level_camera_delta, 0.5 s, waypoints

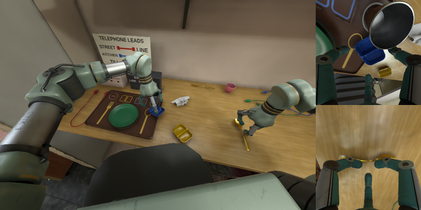R 440 476 259, 0 100 0, 59 0 81, 32, tips 0 -24 133, 21 12 133, -21 12 133. L -25 451 391, 20 96 -18, 69 -1 73, 104, tips 0 60 146, 51 -30 146, -52 -30 147. Base. Head -9 49. Camera 1326, 0 75 66, 100 0 0

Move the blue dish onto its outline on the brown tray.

R500500500500500500501t500500500i500500500m500500500 L508536493501500500500t500500500i500500500m499500500 B500500500 E499500
